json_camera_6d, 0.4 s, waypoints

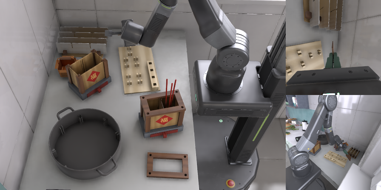R -75 -278 1448, -14 -16 98, -12 -98 -17, 2. Camera 1893, 1 -61 -79
{"arm": {"position": [-0.075, -0.278, 1.448], "rotation": [-0.983, 0.139, -0.117, -0.117, -0.978, -0.174], "gripper": 0.002}}

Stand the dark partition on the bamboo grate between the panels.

{"arm": {"position": [-0.106, -0.308, 1.338], "rotation": [-0.999, -0.044, 0.014, 0.044, -0.999, 0.011], "gripper": 0.000}}
